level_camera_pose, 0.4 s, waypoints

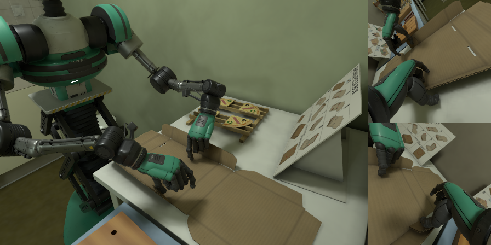R -37 472 461, 26 97 -1, 96 -26 -7, 46, tips 15 6 123, 15 90 124, 6 43 74, -10 40 66, -21 39 60. L 29 498 659, 5 100 6, 53 -8 84, 46, tips 15 -5 123, 15 -89 124, 6 -44 74, -10 -40 66, -21 -39 59. Base. Camera 1317, -2 50 86, 100 4 0
R491618365526597499596474493046t500500500i500500500m500500500r500500500l500500500 L507625415505600506553492584046t500500500i500500500m500500500r500500500l500500500 B500500500

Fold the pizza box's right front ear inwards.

R491606372525597500597475494048t500499500 L507627415505599509553490584049i502495500
